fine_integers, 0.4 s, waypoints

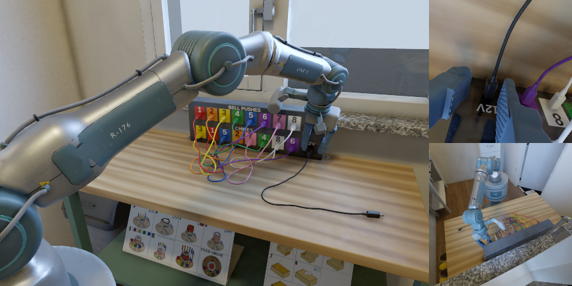R 824 -96 64, 25 24 -94, -32 94 15, 34. Base. Camera -7 -451 460, 68 61 -40, 66 -75 -3
82426,-9634,6418,-4347,28029,2841,3357,0,0,0

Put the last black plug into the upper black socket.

79215,-12395,14175,424,28533,2398,3357,20,-2,5
